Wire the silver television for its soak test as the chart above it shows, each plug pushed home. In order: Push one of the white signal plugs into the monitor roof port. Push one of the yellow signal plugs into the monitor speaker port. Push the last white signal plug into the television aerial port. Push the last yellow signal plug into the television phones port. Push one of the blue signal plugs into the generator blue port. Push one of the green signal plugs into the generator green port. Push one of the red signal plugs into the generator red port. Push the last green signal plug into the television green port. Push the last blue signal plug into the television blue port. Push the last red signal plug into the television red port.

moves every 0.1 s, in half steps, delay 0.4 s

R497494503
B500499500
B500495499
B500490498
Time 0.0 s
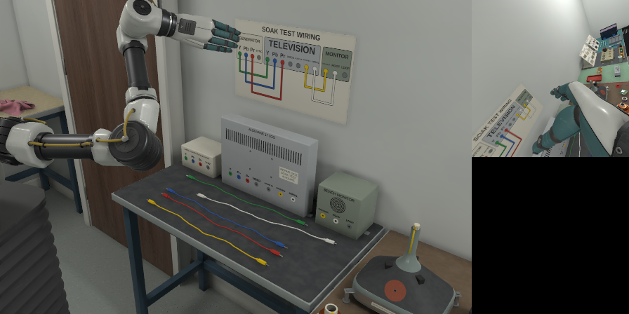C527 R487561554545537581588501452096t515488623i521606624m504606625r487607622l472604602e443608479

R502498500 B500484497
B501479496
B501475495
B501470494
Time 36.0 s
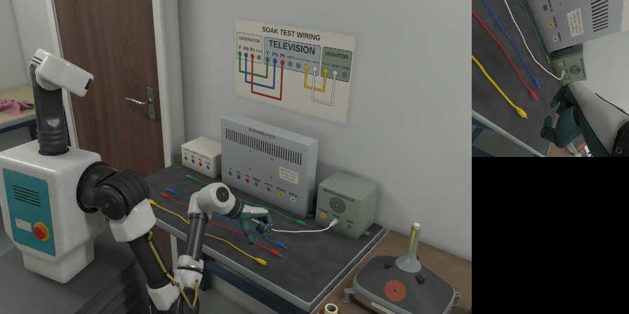C527 R521710526542585468565497576010t518529606i518565608m506543574r490540566l478539560e461715465

hold
hold
R498498502
R496508501
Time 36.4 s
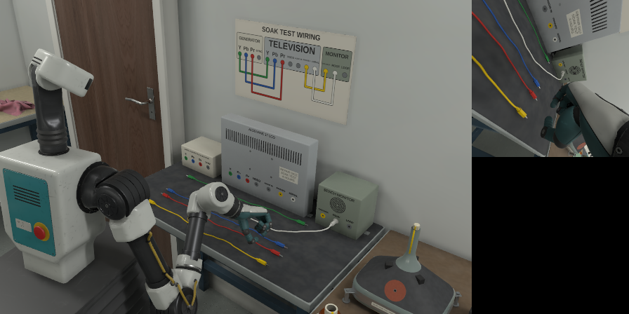C527 R520710527542585468565497576010t518529606i518565608m506543574r490540566l478539560e460715466

R496520499
R496538499
R496548499
R494544499
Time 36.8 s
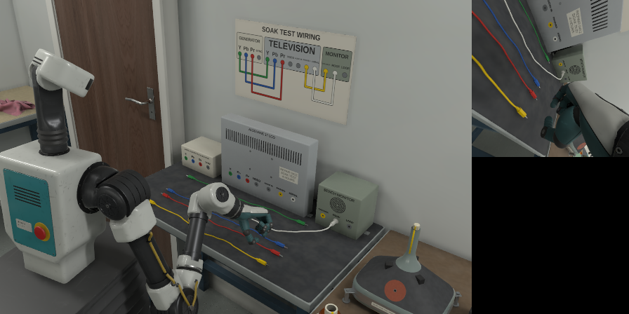C527 R520710527542585468565497576010t518529606i518565608m506543574r490540566l478539560e460716465

R496532499
R496514501
hold
hold
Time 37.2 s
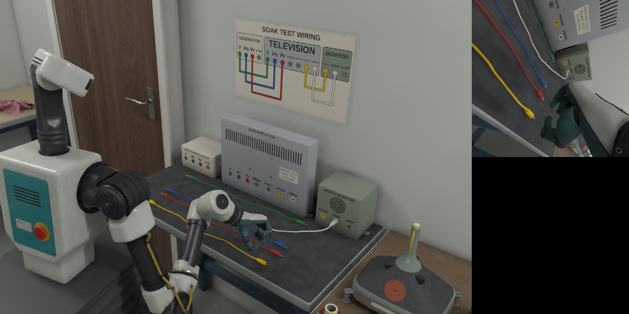C527 R520719527542585468565497576010t518529606i518565608m506543574r490540566l478539560e455717461

hold
R502508498
R504522499500500498500
R503532497
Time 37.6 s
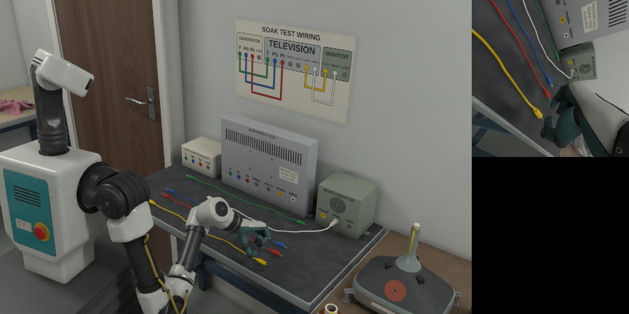C527 R519722527542585468565497576010t518529606i518565608m506543574r490540566l478539560e453717461

R500532498
R500528498
R500522500
R498516500
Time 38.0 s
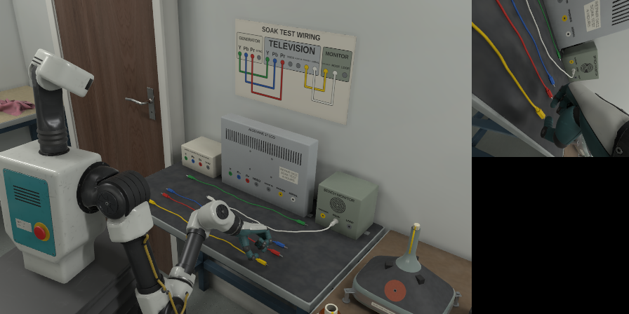C527 R520725526542585468565496576010t518529606i518565608m506543574r490540566l478539560e453717459

R498512502
hold
hold
Rt501504501i501495500
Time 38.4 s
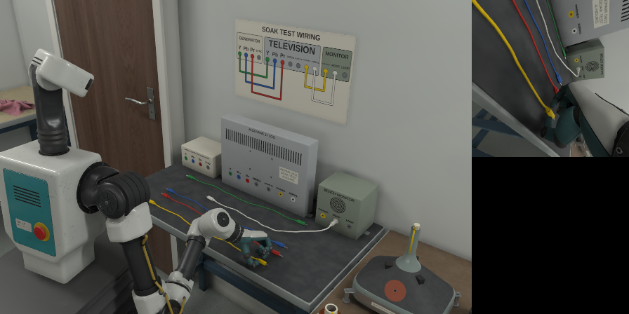C527 R520731526543585468565496576009t517530606i518565608m506543574r490540566l478539560e451717456

hold
hold
Rt501503500i501495500
Ri501495500
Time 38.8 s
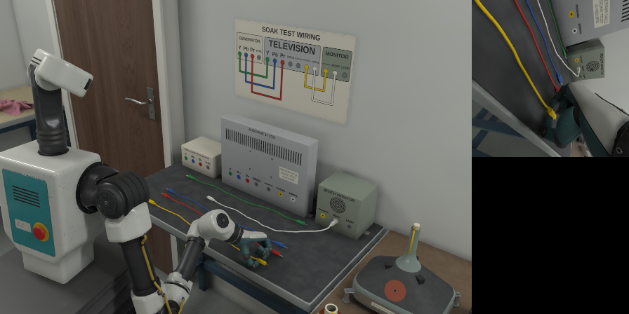C527 R520732526543585468565496576009t517530606i518565608m506543574r490540566l478539560e451717456

Rt501503500i501494500
R497508497t501497500
Ri501494499
hold
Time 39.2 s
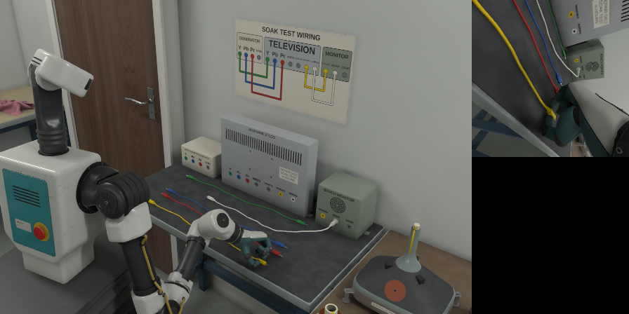C527 R521731526543585469565495576005t517533606i518563608m506543574r490540566l478539560e451717457

Rt500504499i501495498
Rt502514494i503486492m500500498r500500497l501501498
Rt503522488i505478486m500500497
Rt503522487i505478485m500500497r500500497l501501497
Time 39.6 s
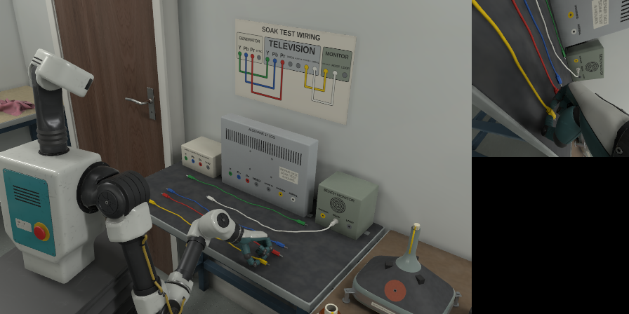C527 R521731527543585469565495576006t517531606i518561608m506543574r490540566l478539560e451717457

Rm500500497r500500497l501500497
R497506497498500500500m500500497r500500497
R498506498492500492500m500500497r500500497l500500498
R498508498483502484500t503519488m500500497r500500497l500500498
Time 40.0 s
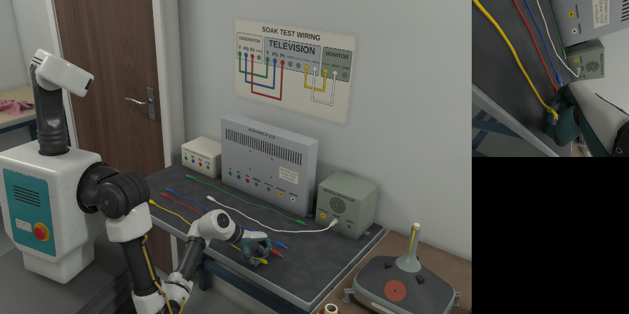C527 R521732526543585469565495576000t518536604i518559606m506543571r490540564l479540558e451717456

R498510500477502476500
R496512499475502474500m500500497r500501497l500501498
R497512497475502474500
R498510498475502476500m500500497l500501498
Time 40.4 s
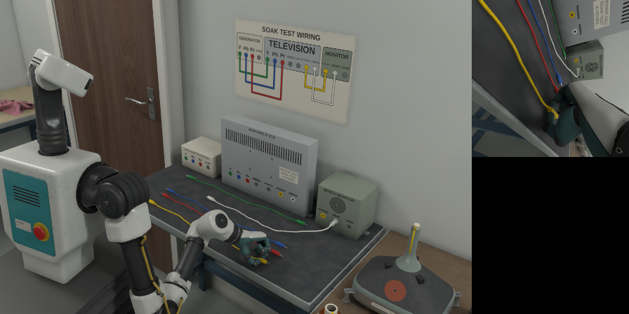C527 R521731526548580465565495576000t518537604i518559607m507543568r490540560l479540555e447718459

R497500497483502484500
R498488498491500494500i505479486m500501498r500501499l500501499
R499472496
R498458500
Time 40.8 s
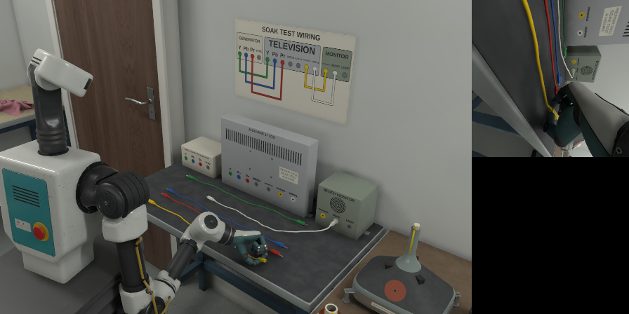C527 R521731526561563452565495576000t517538604i519558606m507544565r490541557l478541552e438720465

R498454500t502517490i504481488m500501499r500501499l500501499
R498458502t502513493i503484491m500501498r500501498l500501498
R498472500t501509496i502488494
Rt501508496i502489494r499501499
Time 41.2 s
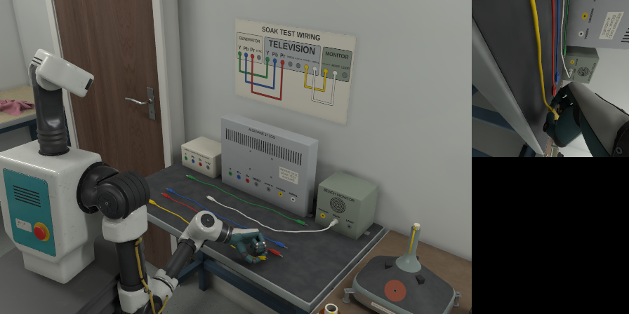C527 R521726525562560450565496576000t518538604i519557607m507544563r490542557l478542551e437720467

R498496500m500500501l501500500
hold
hold
R503496505500494502500
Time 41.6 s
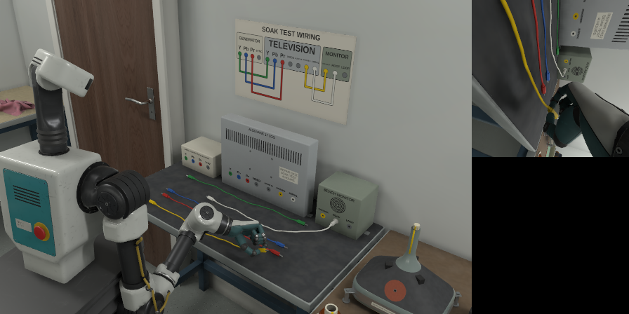C527 R521721525562560450565496576000t517537605i521557607m507545561r490543555l478543550e438720469

R508494508497486503500
R516490512495476505500
R519488515492468506500
R522488519492464508500
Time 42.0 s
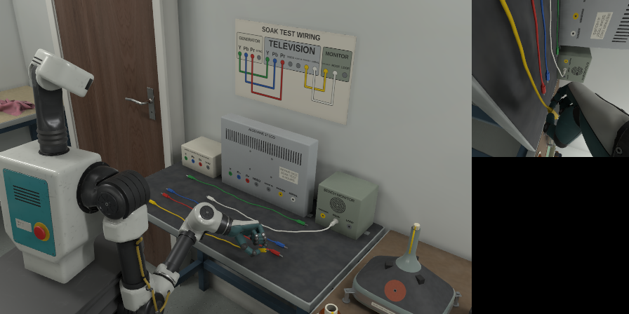C527 R521721526562560450565496576000t517537605i519557607m507545562r489543555l478543550e438720469

R524488520490462508500
R524488520490462508500t502509496r500500501l500499501
R522488519492462508500t503512494i502487492
R524488520492462510500t503511495i502488493
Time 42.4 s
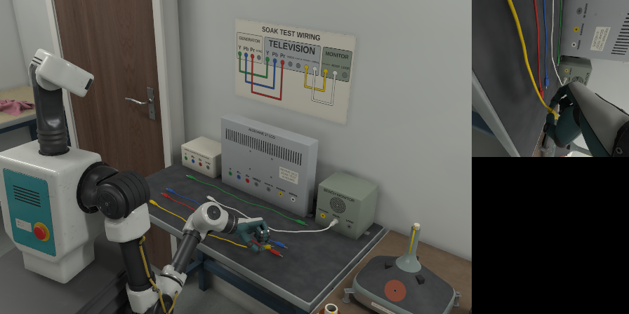C527 R526720529569561461547504588000t517537605i519557607m506545562r489543555l478543550e447718464

R524488520492462510500t503513493i503486491
R522488519492462508500t503516491i504484490
R522488519492460508500t502518489i504482488
R524488520492460510500t503520487i505481486
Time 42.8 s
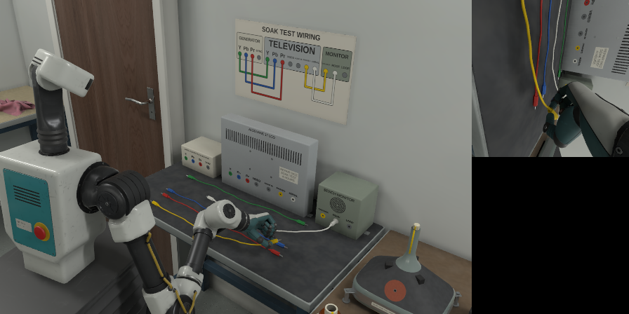C527 R531718534573563475524511597000t518537605i519557607m506545562r490543556l478542551e459715458

R524488520492462510500t503522486i505479484
R524488522492462510500
R524488522492462508500
R524486522492462508500
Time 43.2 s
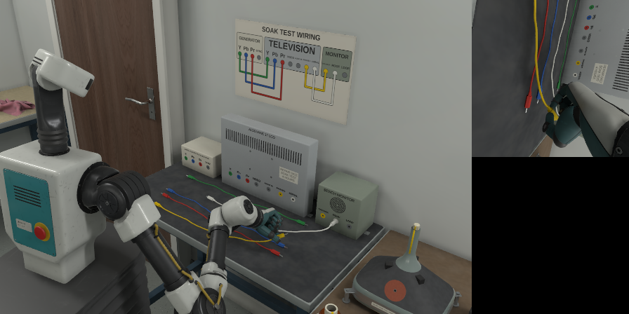C527 R537716539574567493492519598000t518537604i519556607m507545562r490543556l478542551e483698446

R524488522492462510500
R524488522492462510500
R524490520492462510500
R522488519492462508500t503520488i505480485
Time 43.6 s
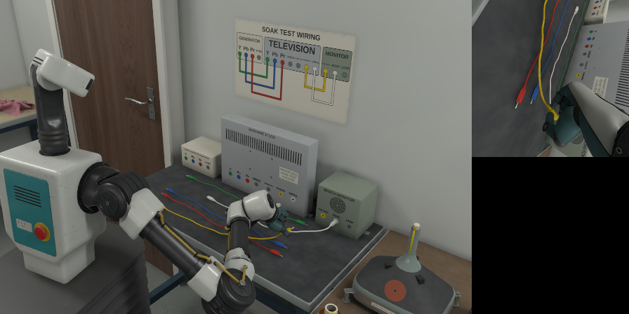C527 R542714543569572508465524590000t518537604i519557607m507545562r490543556l478542551e498681443

R520488519492464508500t502516492i504483489r500501499
R515490516492472506500t501512494i503486492m500500499l500501499
R510492512495480505500t501508496i502490494
R503494505497490503500t501509496l501500500
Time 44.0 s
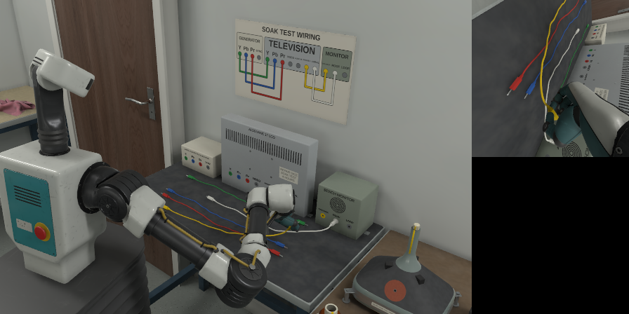C527 R547713548560577521440526576000t518537604i519557607m507545562r490543556l478542551e503677449

Rm500500501
hold
hold
hold
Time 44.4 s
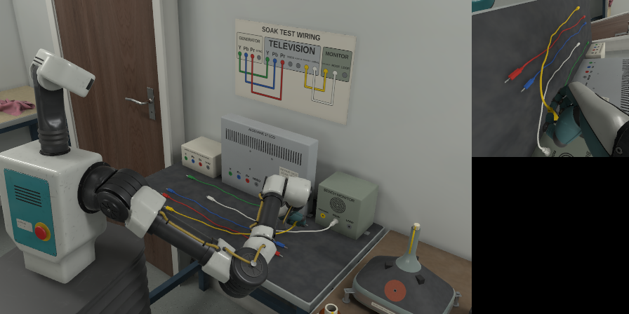C527 R550712551553580527428526565000t518536605i519557607m507545561r490544555l477543550e503680458

hold
B503499500
B511496500
B520493499
B523492499
B518493499
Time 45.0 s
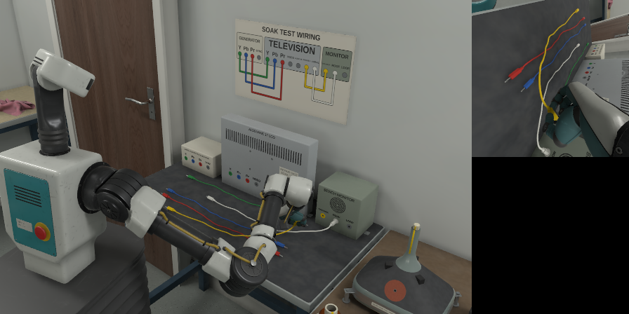C527 R550712551553580527428526565000t518536605i519557607m506545562r490544555l478542550e503680458

hold
R491490494500498498500
hold
hold
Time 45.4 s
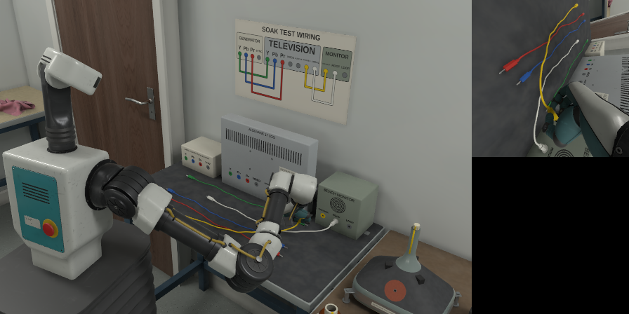C527 R555712555553580527428526565000t518536605i519557607m506545562r490544555l478542550e508680463

hold
hold
hold
hold
